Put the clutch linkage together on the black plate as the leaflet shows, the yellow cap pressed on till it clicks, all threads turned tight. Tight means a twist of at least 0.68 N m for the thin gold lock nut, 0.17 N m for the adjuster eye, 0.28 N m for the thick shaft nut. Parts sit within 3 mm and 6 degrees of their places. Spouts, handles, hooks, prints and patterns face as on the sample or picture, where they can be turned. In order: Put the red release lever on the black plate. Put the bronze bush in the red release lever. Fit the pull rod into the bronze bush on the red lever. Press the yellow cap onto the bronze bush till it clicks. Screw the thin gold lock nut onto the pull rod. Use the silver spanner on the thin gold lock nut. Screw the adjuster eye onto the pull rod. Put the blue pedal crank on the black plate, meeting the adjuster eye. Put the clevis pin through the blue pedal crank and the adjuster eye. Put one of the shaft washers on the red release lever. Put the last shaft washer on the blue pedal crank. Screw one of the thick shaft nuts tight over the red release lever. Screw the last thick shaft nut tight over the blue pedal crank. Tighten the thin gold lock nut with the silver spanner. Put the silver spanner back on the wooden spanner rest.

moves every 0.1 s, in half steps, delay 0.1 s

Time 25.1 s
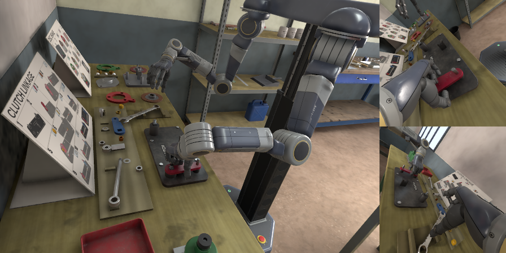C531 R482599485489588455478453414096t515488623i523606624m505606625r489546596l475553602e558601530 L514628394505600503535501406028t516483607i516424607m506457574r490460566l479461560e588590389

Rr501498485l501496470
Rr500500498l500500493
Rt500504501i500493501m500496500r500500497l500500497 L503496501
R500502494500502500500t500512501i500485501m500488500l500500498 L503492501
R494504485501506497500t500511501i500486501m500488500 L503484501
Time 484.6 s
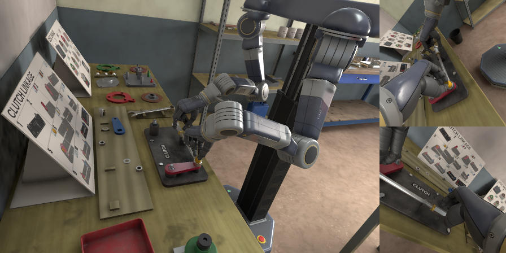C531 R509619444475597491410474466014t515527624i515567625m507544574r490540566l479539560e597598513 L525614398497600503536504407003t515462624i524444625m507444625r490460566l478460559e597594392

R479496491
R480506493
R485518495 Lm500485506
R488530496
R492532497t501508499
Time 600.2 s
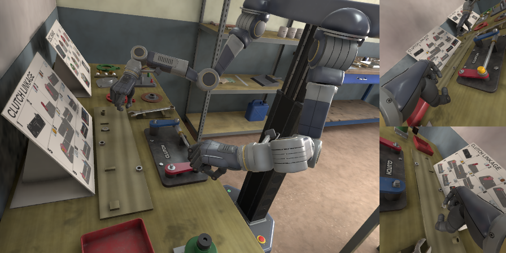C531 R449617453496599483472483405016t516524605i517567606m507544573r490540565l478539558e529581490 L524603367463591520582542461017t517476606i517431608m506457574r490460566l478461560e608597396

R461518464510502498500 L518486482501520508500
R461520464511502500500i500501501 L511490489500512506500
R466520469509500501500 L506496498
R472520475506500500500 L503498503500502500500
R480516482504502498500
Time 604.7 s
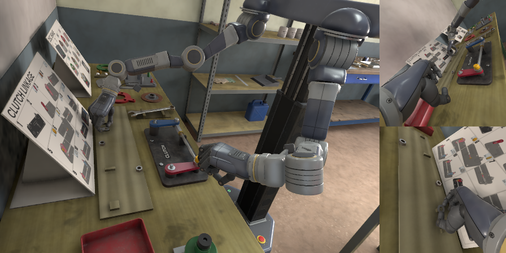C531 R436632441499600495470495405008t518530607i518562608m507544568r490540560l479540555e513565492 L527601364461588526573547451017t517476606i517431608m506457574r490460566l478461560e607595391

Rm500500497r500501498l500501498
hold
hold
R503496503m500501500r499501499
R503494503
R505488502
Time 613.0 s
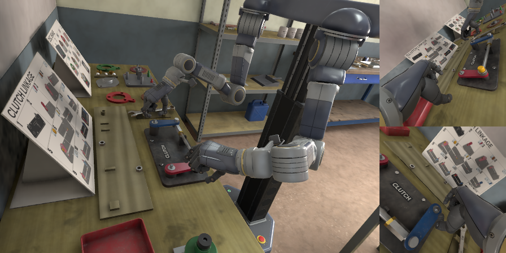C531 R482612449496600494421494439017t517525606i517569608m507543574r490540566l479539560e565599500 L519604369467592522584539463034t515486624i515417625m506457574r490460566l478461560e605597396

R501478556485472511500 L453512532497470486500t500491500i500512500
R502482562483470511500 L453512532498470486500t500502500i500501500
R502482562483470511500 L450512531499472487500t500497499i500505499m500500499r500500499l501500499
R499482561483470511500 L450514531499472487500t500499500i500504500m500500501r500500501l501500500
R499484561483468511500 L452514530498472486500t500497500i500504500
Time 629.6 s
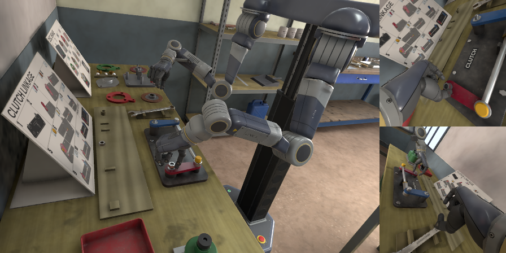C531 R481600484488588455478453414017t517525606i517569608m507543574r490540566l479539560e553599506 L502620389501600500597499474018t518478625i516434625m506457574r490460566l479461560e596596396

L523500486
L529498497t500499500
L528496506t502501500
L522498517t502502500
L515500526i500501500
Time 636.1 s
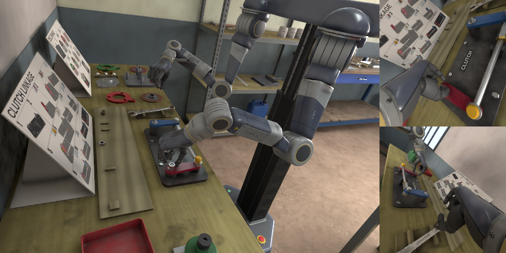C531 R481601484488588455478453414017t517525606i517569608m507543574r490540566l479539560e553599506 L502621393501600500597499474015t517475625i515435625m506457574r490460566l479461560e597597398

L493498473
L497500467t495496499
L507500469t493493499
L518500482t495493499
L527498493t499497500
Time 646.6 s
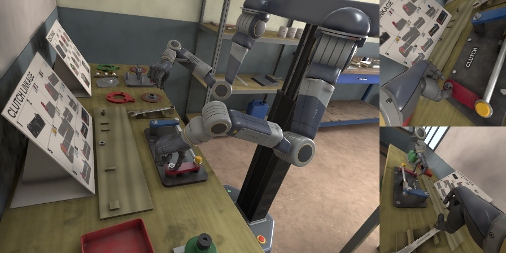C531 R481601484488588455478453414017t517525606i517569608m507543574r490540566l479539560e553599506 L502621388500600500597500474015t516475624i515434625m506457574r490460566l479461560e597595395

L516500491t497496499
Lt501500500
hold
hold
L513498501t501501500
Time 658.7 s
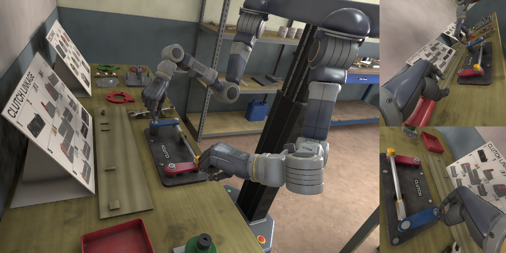C531 R484610445500600500457500409006t515532624i515561626m506545563r490543556l478542551e556595492 L527601364461588526574547451013t515473624i516434625m506457574r490460566l479461560e608595391

R502502504
R500506504497500499500
R500510504
R502512504497500499500
R502508504e506500500
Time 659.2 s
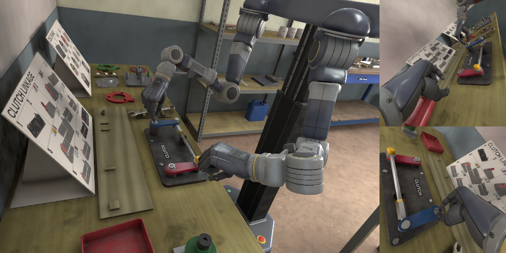C531 R483611446501600499457500410006t515532624i515561626m506545563r490543556l478542551e556595492 L527600364461588526574547451013t515473624i516434625m506457574r490460566l479461560e608595391

R501506502e505498496
R501502502
hold
hold
hold
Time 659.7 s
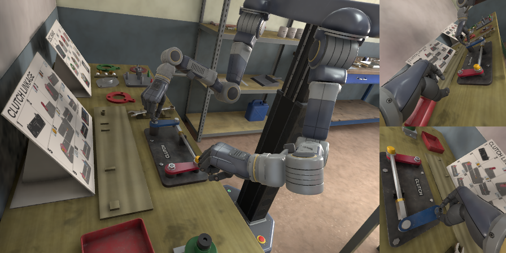C531 R483613446501600499458499409006t515532624i515561626m506545563r490543556l478542551e557595492 L527601364461588526574547451013t515473624i516434625m506457574r490460566l479461560e608595391

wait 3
R501504502
R501506502
R501504502
hold
hold
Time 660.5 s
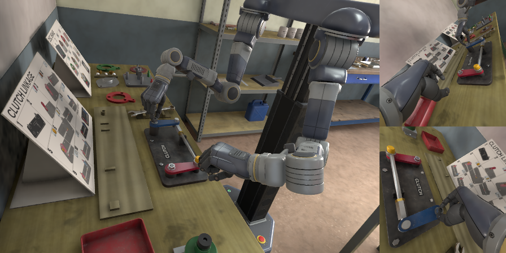C531 R483613446501600499457499410006t515532624i515561626m506545563r490543556l478542551e557595492 L527600364461588526574547451013t515473624i516434625m506457574r490460566l479461560e608595391

R502502504500512500500
R502500504500524500500
R502500504500532500500
R502500504500536500500
R501500502501536502500
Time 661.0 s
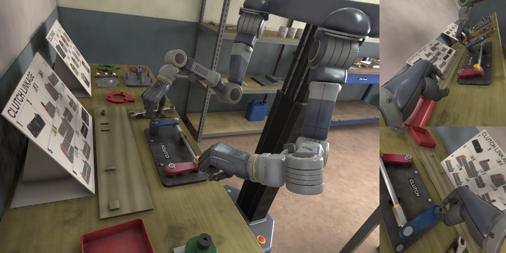C531 R483613446501600498439499421006t515532624i515561626m506545563r490543556l478542551e561597494 L527601364461588526574547451013t515473624i516434625m506457574r490460566l479461560e608595391

R501500502501536502500
R501500502498534501500
R501500502498532501500
R501500502500530500500
R501500502500530500500
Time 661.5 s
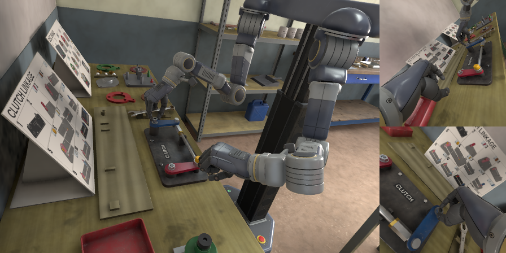C531 R483613446499600498417499444006t515532624i515561626m506545563r490543556l478542551e565598495 L527600364461588526574547451013t515473624i516434625m506457574r490460566l479461560e608595391

R501500502500530500500
R501500502500530500500
R501500502500534500500e511496485
R501500502500536500500
R501500502500536500500
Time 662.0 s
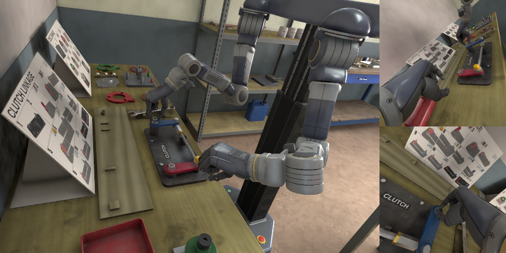C531 R483613446499600498404499472006t514532624i515561626m506545563r490543556l478542551e567597493 L527601364461588526574547451013t515473624i516434625m506457574r490460566l479461560e608595391

R501500502500536500500
R501500502500532500500t503510498i501492498
R500500504500526500500
R500500504500516500500
R501500502
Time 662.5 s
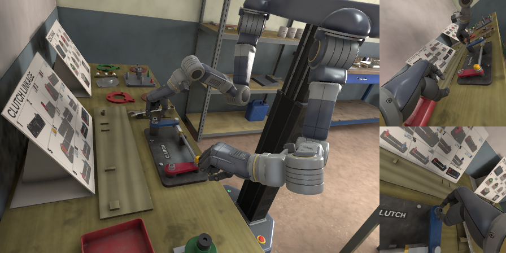C531 R483613446499600499400499497006t515532625i515561626m506545563r490543556l478542551e568596490 L527600364461588526574547451013t515473624i516434625m506457574r490460566l479461560e608595391

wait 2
Rt501505499i501496499
Rt500499500i500499500
Rt500498500i500502500
Rt500497500i499503500
Rt500497500i499504500
Rt500496500i499505500m500500502r500499502l500499501
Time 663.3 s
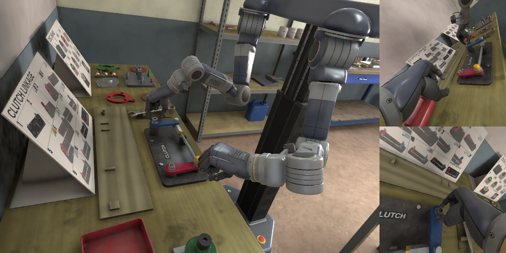C531 R483613446499600499400499498010t515529625i515563626m506545563r490543556l478542551e568595489 L527601364461588526574547451013t515473624i516434625m506457574r490460566l479461560e608595391

Rt500498500m500499505r500497503l501497503
Rm500499504r500498506l500499504
Rm500499507r500499504l500499503
Ri500499500r500500503l500501504
Rm500500505r500500502l501499504
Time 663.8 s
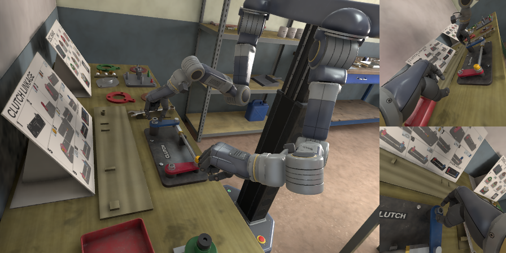C531 R483613446499600499400499498014t515526625i514568626m506543569r490540561l478540555e568595489 L527600364461588526574547451013t515473624i516434625m506457574r490460566l479461560e608595391

Rr500500502l501499504
Rm500500502r500500502
Rm500500502r500500502
Rr500500502
R500502511r500500502
R499504524501500497500
R494502526503500497500
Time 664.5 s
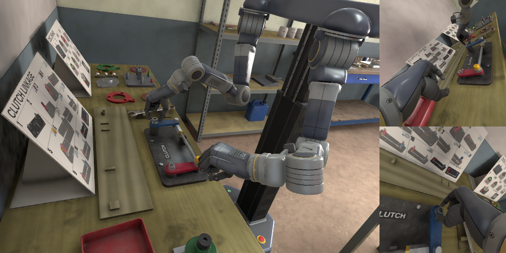C531 R483613446499600499400499498014t515526625i515567626m506543574r490540565l479539559e568596490 L527601364461588526574547451013t515473624i516434625m506457574r490460566l479461560e608595391

R481500512
R481500495
R488498481
R496498474
R502500469t504504499
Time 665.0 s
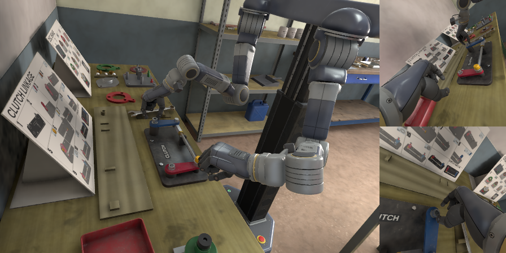C531 R480614447501600501400501498017t509523625i515567626m506543574r490540566l479539559e565594487 L527600364461588526574547451013t515473624i516434625m506457574r490460566l479461560e607595391

R512500471t508506499
R520498479t511510499
R525498492t508510499
R529498503t503504500
R526498515t499499500
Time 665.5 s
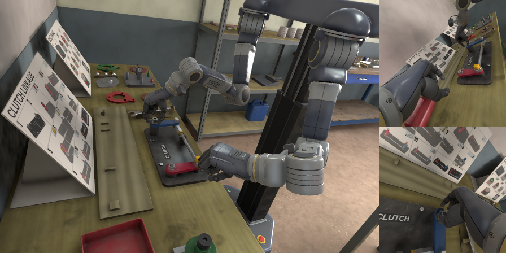C531 R484614442500600500400500498011t518529624i515567626m506543574r490540566l479539559e568594488 L527601364461588526574547451013t515473624i516434625m506457574r490460566l479461560e608595391

R517500525t497497500
R506500530
R500502537i500496498
R494502533i500493498
R482500520i501493498
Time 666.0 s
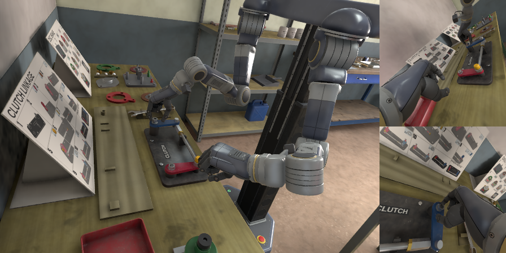C531 R486614448500600500400500498015t515527624i515570626m506543574r490540566l479539559e569597492 L527601364461588526574547451013t515473624i516434625m506457574r490460566l479461560e608595391

R475498508e492490480
R473498498i500500501
R478500489
R486500482
R496498476
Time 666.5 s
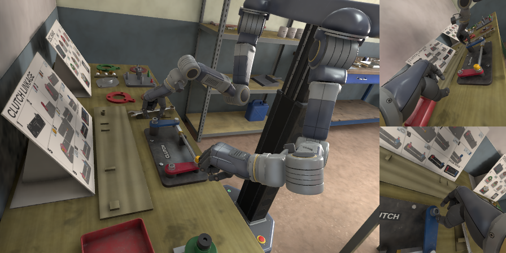C531 R480614448501600501400501498016t512524624i515566626m506543574r490540566l479539559e566594487 L527601364461588526574547451013t515473624i516434625m506457574r490460566l479461560e608595391

R501498471t505504500
R510500472t509506501
R519500477t512509500
R525500492t509510499
R529498503t503504499
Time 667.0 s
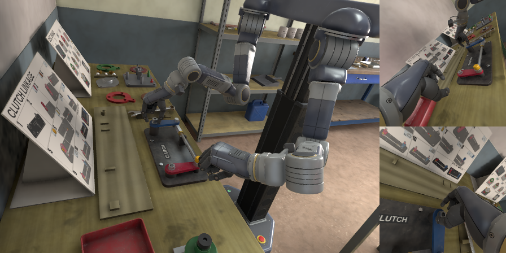C531 R482614442500600501400500498013t517527625i515566626m506543574r490540566l479539559e567594486 L527601364461588526574547451013t515473624i516434625m506457574r490460566l479461560e608595391

R526498515t498499500
R517498525
R506500530t497498500
R500502537i499497499
R494500533t499499500i499494498
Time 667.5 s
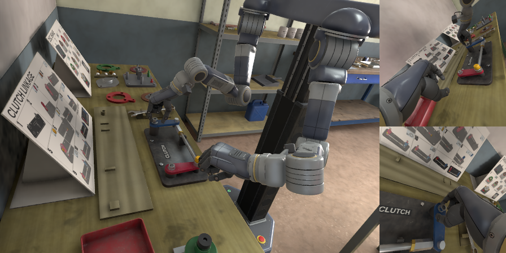C531 R486614446500600500400500498015t516528624i515572627m506543574r490540566l479539559e569596491 L527601364461588526574547451013t515473624i516434625m506457574r490460566l479461560e608595391

R485500521i500493498
R475498508i500497499
R471498499i500499500
R477500490i500501500
R487500479
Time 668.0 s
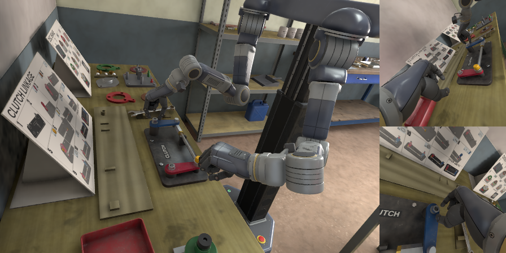C531 R481614449500600500400500498013t515527624i515566625m506543574r490540566l479539559e566595489 L527601364461588526574547451013t515473624i516434625m506457574r490460566l479461560e608595391

R496498476i500501500
R503498471t505504500
R511500469t509506500
R521498476t513508500
R525498492t510510499
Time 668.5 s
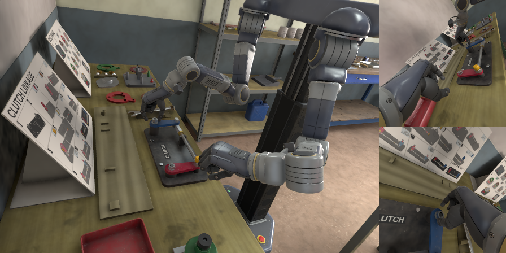C531 R481614443500600500400501498017t513523625i515567625m506543574r490540566l479539559e566594486 L527600365461588526574547451013t515473624i516434625m506457574r490460566l479461560e608595391

R529500503t503504500
R526498515t498499500
R517498525t496498500
R506500530t497498500
R498502538e506506510
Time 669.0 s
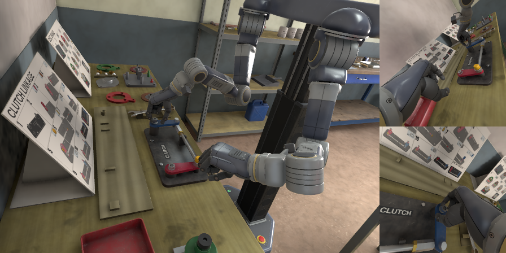C531 R487614444500600500400500498014t517528624i516570626m506543574r490540566l479539559e569596490 L527600364461588526574547451013t515473624i516434625m506457574r490460566l479461560e608595391

R494502533i499493499
R484500519i500493499
R475498508i500496500
R472498501i500499500
R477500490i500501500
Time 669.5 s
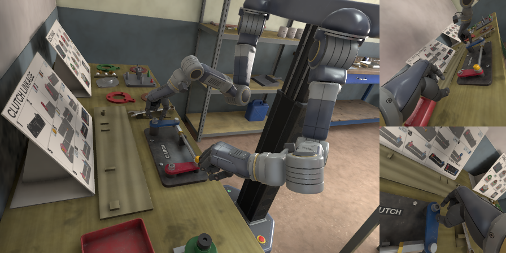C531 R482614450500600500400500498012t515527624i515565625m506543574r490540566l479539559e567595489 L527600364461588526574547451013t515473624i516434625m506457574r490460566l479461560e608595391

R488500481
R496498476
R502500469
R509500470t509505500
R519498477t513508500
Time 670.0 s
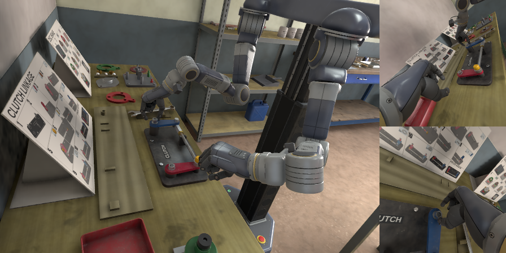C531 R480615445501600501400501498020t507520624i515566625m506543574r490540566l479539559e566593486 L527600365461588526574547451013t515473624i516434625m506457574r490460566l479461560e607595391

R525498492t510510499
R529500503t503504499
R526498515t498499500
R517498525
R506500530t497498500
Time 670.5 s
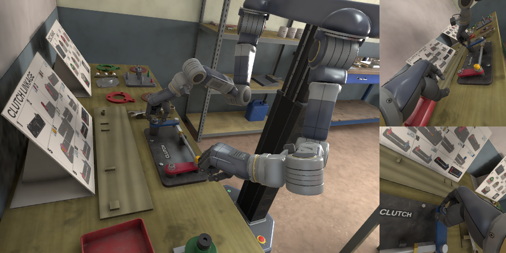C531 R486614443500600500400500498012t517528624i515568625m506543574r490540566l479539559e569596490 L527600364461588526574547451013t515473624i516434625m506457574r490460566l479461560e608595391

R500502537t498499500i499497500
R494500533i499494499
R484500519i500494499
R482498509
R490498502i500499500
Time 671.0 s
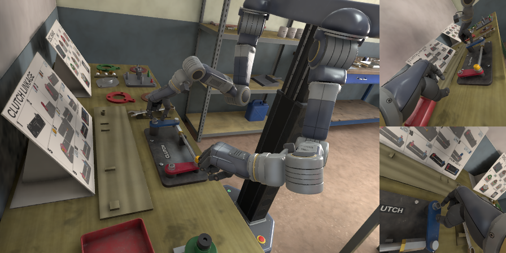C531 R484615450500600500400500498013t515527624i515566625m506543574r490540566l479539559e568596491 L527600365461588526574547451013t515473624i516434625m506457574r490460566l479461560e608595391

Ri500501500
hold
hold
R490498502
R480498498
